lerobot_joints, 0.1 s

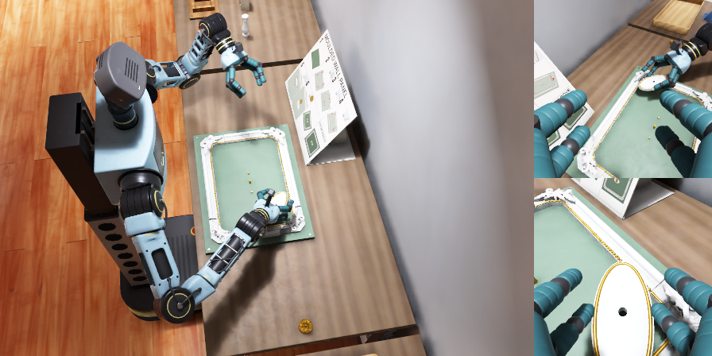R joints 11 64 -33 125 66 -35 79, 464 -135 95, 51 64 -58, 78 -62 0, 71, tips 19 -43 131, 19 44 131, -19 34 132, -19 -35 131. L joints 31 35 7 132 -94 97 -97, 424 155 348, 42 -74 -53, -87 -50 0, 63, tips 19 40 131, 19 -39 131, -19 -39 131, -19 39 131. Torso joints 682. Base. Camera 291 -883 1486, 9 52 -85, 99 -17 1
{"right_j1.pos": 11.2, "right_j2.pos": 63.5, "right_j3.pos": -33.0, "right_j4.pos": 124.9, "right_j5.pos": 65.8, "right_j6.pos": -35.2, "right_j7.pos": 79.3, "right_grip.pos": 64, "right_thumb_x.pos": 18.6, "right_thumb_y.pos": -43.3, "right_thumb_z.pos": 131.4, "right_index_x.pos": 18.6, "right_index_y.pos": 43.9, "right_index_z.pos": 131.2, "right_middle_x.pos": -18.6, "right_middle_y.pos": 33.9, "right_middle_z.pos": 131.7, "right_ring_x.pos": -18.6, "right_ring_y.pos": -34.7, "right_ring_z.pos": 131.5, "left_j1.pos": 31.3, "left_j2.pos": 35.2, "left_j3.pos": 7.5, "left_j4.pos": 132.2, "left_j5.pos": -93.6, "left_j6.pos": 96.6, "left_j7.pos": -96.9, "left_grip.pos": 56, "left_thumb_x.pos": 18.6, "left_thumb_y.pos": 39.7, "left_thumb_z.pos": 130.9, "left_index_x.pos": 18.6, "left_index_y.pos": -39.5, "left_index_z.pos": 131.0, "left_middle_x.pos": -18.6, "left_middle_y.pos": -39.5, "left_middle_z.pos": 130.8, "left_ring_x.pos": -18.6, "left_ring_y.pos": 39.3, "left_ring_z.pos": 131.3, "t1.pos": 681.9, "forward.pos": 0.0, "left.pos": 0.0, "turn_left.pos": 0.0}

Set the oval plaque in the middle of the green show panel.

{"right_j1.pos": 17.7, "right_j2.pos": 58.1, "right_j3.pos": -38.7, "right_j4.pos": 122.9, "right_j5.pos": 76.7, "right_j6.pos": -41.3, "right_j7.pos": 63.3, "right_grip.pos": 63, "right_thumb_x.pos": 18.6, "right_thumb_y.pos": -43.2, "right_thumb_z.pos": 131.4, "right_index_x.pos": 18.6, "right_index_y.pos": 43.6, "right_index_z.pos": 131.2, "right_middle_x.pos": -18.6, "right_middle_y.pos": 14.6, "right_middle_z.pos": 128.3, "right_ring_x.pos": -18.6, "right_ring_y.pos": -15.7, "right_ring_z.pos": 128.3, "left_j1.pos": 31.3, "left_j2.pos": 35.2, "left_j3.pos": 7.5, "left_j4.pos": 132.1, "left_j5.pos": -93.6, "left_j6.pos": 96.6, "left_j7.pos": -96.9, "left_grip.pos": 56, "left_thumb_x.pos": 18.6, "left_thumb_y.pos": 39.5, "left_thumb_z.pos": 130.9, "left_index_x.pos": 18.6, "left_index_y.pos": -39.2, "left_index_z.pos": 131.0, "left_middle_x.pos": -18.6, "left_middle_y.pos": -39.6, "left_middle_z.pos": 130.8, "left_ring_x.pos": -18.6, "left_ring_y.pos": 40.1, "left_ring_z.pos": 130.9, "t1.pos": 681.9, "forward.pos": 0.0, "left.pos": 0.1, "turn_left.pos": 0.0}
